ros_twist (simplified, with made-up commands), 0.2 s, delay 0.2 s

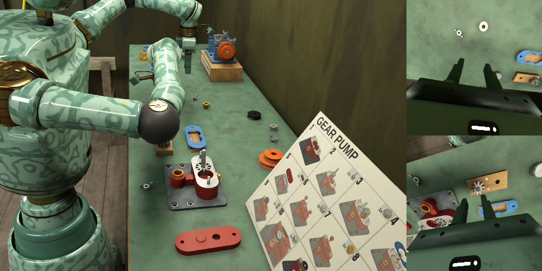R 395 -8 109, 0 0 -100, -12 99 0, 30. L 466 333 162, -1 0 -100, 4 -100 0, 46. Base. Camera 438 -941 607, 7 86 -50, 100 -5 4

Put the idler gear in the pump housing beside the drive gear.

right_twist: {linear: {x: -0.005, y: 0.008, z: -0.004}, angular: {x: 0.00, y: 0.00, z: 0.00}}
right_gripper: {position: 0.030}
left_twist: {linear: {x: 0.000, y: 0.000, z: 0.000}, angular: {x: 0.00, y: 0.00, z: 0.00}}
left_gripper: {position: 0.046}
cmd_vel: {linear: {x: 0.000, y: 0.000}, angular: {z: 0.00}}
